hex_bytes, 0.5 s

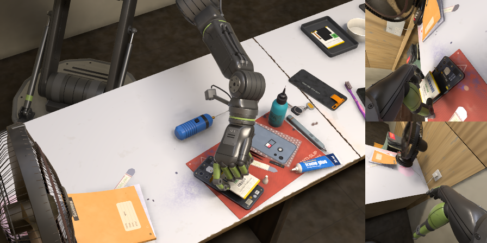R -381 762 1020, 0 100 0, -24 0 -97, 96, tips 15 -12 123, 21 106 124, 4 106 125, -13 107 122, -28 104 102. L 187 1034 723, 35 90 -26, 61 0 79, 37, tips 13 -11 112, 15 -82 111, 6 -45 63, -10 -43 56, -22 -42 51. Camera 1065, 5 76 65, 100 -6 0

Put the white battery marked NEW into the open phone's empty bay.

8008008008008008000008008008008008008008008008008008008008008008008657E886E7DE76A80EC59800800800800800800800800800800800800800800800
